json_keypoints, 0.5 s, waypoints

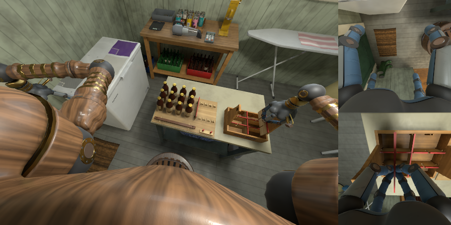R 531 -579 175, -2 -3 -100, 76 65 -4, 6, tips 0 -13 178, 13 1 178, 1 12 178, -11 -2 178. L 334 809 238, -1 0 -100, 61 -80 0, 195, tips 0 110 179, 110 0 179, 0 -110 179, -110 0 179. Base. Camera 98 11 878, 45 9 -89, 19 -98 0
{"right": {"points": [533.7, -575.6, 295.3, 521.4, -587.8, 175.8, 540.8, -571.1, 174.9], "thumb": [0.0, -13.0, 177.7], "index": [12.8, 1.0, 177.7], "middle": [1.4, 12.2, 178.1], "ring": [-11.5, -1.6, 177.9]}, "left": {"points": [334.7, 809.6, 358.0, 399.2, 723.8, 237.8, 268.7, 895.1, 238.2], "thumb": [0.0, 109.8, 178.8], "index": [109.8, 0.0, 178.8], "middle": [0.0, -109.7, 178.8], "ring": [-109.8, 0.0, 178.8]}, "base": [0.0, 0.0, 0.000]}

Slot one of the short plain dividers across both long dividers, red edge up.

{"right": {"points": [532.5, -571.8, 278.3, 523.9, -585.8, 159.0, 539.0, -572.7, 158.1], "thumb": [0.0, -0.7, 170.2], "index": [-5.2, -4.9, 166.7], "middle": [-3.5, -6.8, 166.1], "ring": [5.5, 5.9, 166.9]}, "left": {"points": [334.5, 810.0, 358.0, 399.0, 723.9, 237.9, 268.6, 895.3, 238.1]}, "base": [0.0, 0.1, 0.000]}
